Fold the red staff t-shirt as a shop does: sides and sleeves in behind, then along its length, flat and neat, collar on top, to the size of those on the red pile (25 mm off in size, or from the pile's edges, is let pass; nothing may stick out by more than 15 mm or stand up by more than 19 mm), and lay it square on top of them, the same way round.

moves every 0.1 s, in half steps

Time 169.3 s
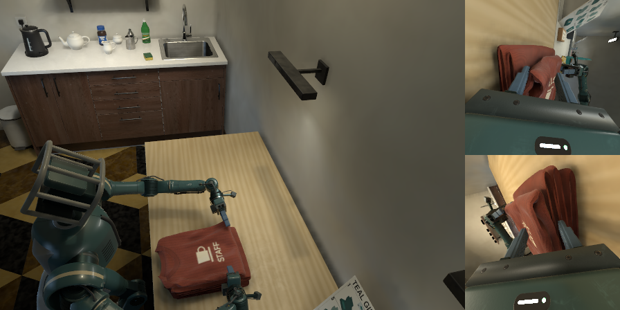C538 R511808440488553584508585448061e462758349 L511805497538541417495411454052e415784539

R495488511 L500500500
R497484508
R499486508
R499490508
R497492510
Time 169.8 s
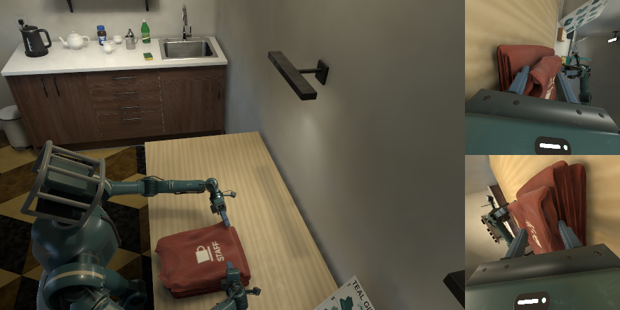C538 R511805443487553584508585448061e462757350 L511805497538541417495411454052e415784539

R497496508
R499498506
hold
R500500502
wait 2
R500502498500500500495 L500502500500500500496
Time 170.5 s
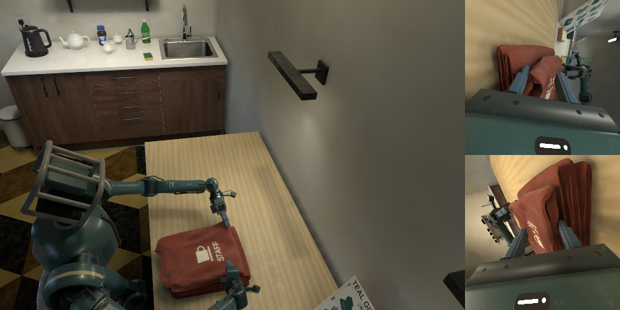C538 R510805445487553584508585448061e463757350 L511805497538541417495411454052e415784539

R500504498500500500486 L500504502500500500488
R501508496 L500506502
R501508496500500500485 L501506504500500500488
R499510496 L501508504
R501510496500500500487 L501510504500500500490
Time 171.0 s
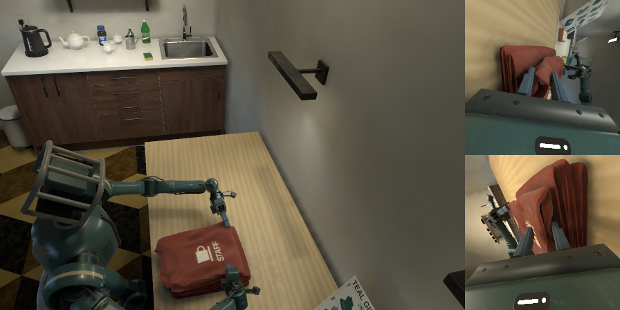C538 R510807444487553584508585448037e463758350 L511806498538541417495411454031e415784539

R501510494 L501510504
R501508494500500500486 L501510506500500500490
R501510494 L501508506
R501510494500500500491 L501508506500500500493
R501510494 L501508506
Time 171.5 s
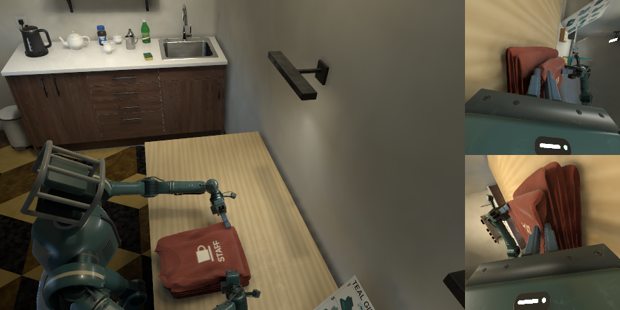C538 R511809442487553584508585448010e462759350 L511808499538541417495411454009e415785538

R501508494 L499508504
hold
R500504498 L500504502
hold
hold
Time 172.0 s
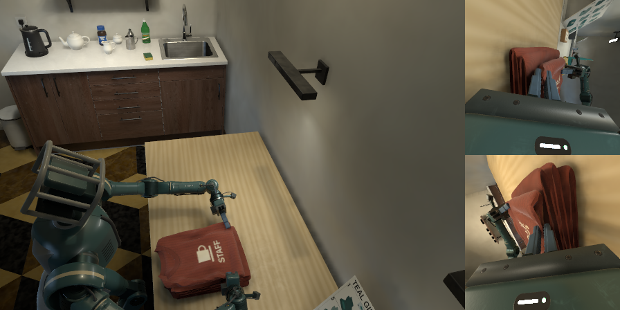C538 R511810441487553584508585448008e462760350 L511810500538541417495411454008e415785538

hold
R504500499 L502500502
R506500499 L505500503
R508500499 L507500505
R510500499 L507500505
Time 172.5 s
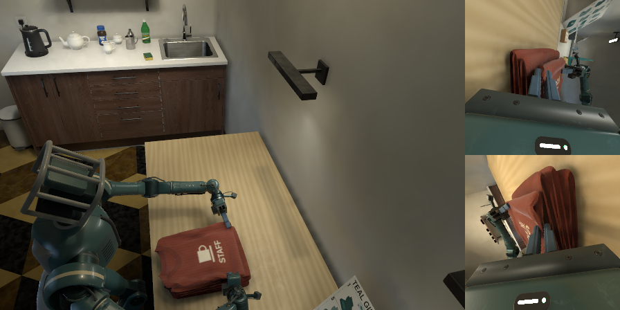C538 R512810441487553584508585448008e462760350 L512810501538541417495411454008e416784537

R514500500 L509500507
R514500500 L509500507
R514500500 L509502509
R514500500 L509500507
R514498500 L509500507
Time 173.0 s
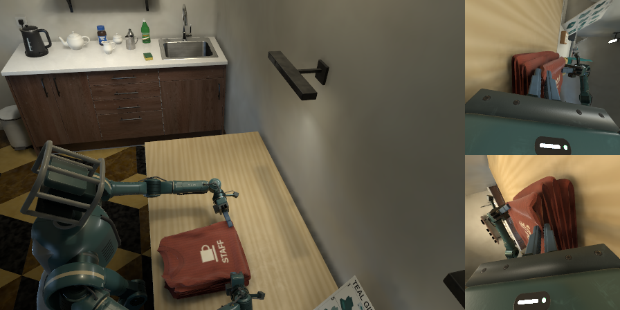C538 R515810441487553584508585448008e463760353 L514810502538541417495411454008e419782536

R512498498 L509500507
R510498499 L507500505
R506500499 L505500503
hold
hold
R502500498 L500500502
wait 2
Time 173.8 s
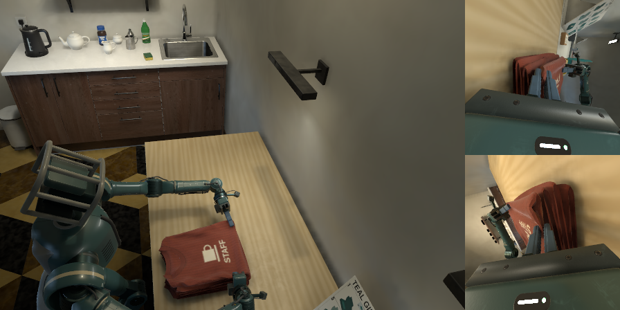C538 R517810441487553584508585448008e464761355 L515810503538541417495411454008e421781534

Le499492508
Le498482516
Le499476520
L500500502e498474518
Le500476516
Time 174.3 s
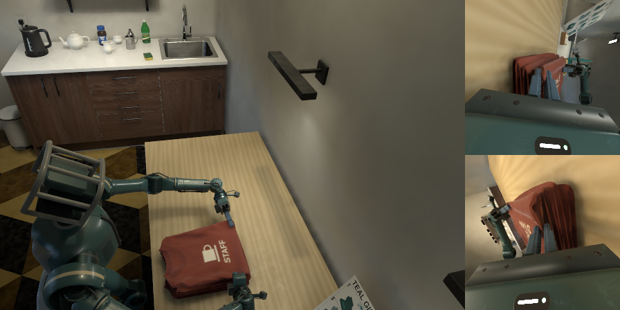C538 R517810441487553584508585448008e464761355 L515810503538541417495411454008e421777538

Le502474514
Le502474514
Le504472512
Le503474510
Le505474507
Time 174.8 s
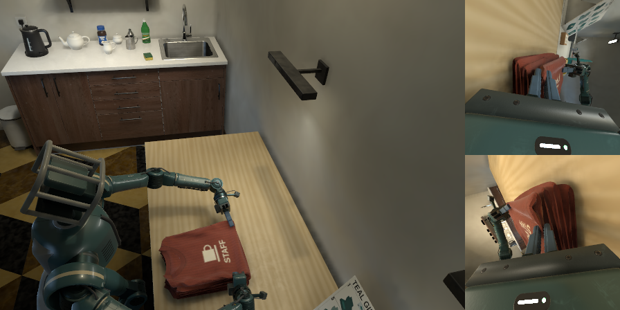C538 R517810441487553584508585448008e464760355 L515810503538541417495411454008e422770541

Le505474505
L500500500e507472505
Le506472503
Le508474501
hold
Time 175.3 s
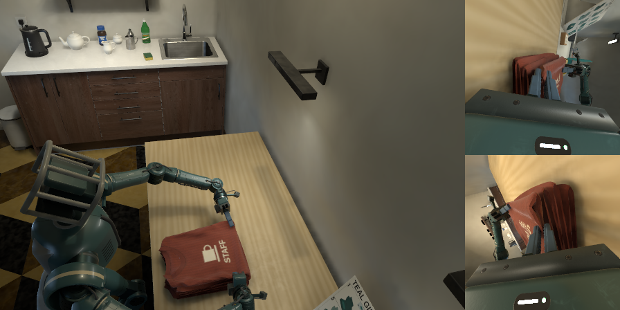C538 R517810441487553584508585448008e464760355 L515810503538541417495411454008e424763542

Le504488499
hold
hold
hold
L500502502
R502500500 L502502502
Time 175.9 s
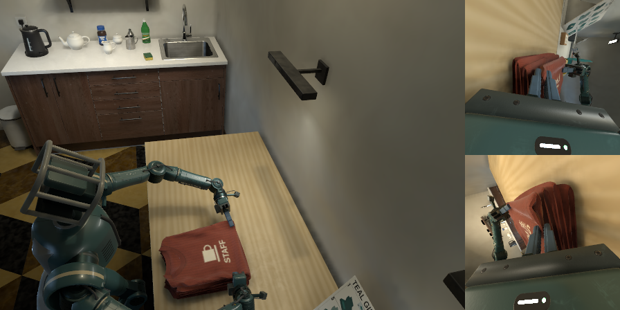C538 R517810441487553584508585448008e464760355 L515810503538541417495411454008e424762541

R504502499 L504502501
R504502499 L506500501
R504502499 L506500503
L506500501
R502500500 L506500501
